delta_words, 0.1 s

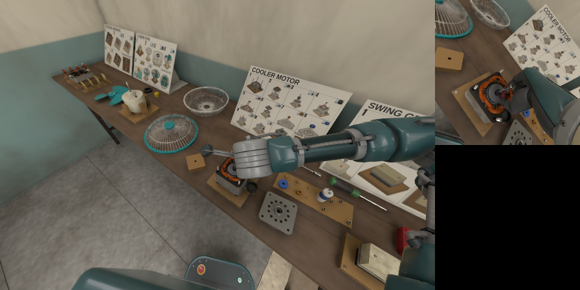R 76 442 278, -1 100 -1, 22 1 97, 8, tips 15 30 124, 15 64 126, 7 43 75, -10 40 66, -21 39 60. Base. Camera 565, 0 76 65, 100 0 0

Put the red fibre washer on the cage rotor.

R down 6 open 1t500500500i500499499m500500500r499500500l500500500 B500500500
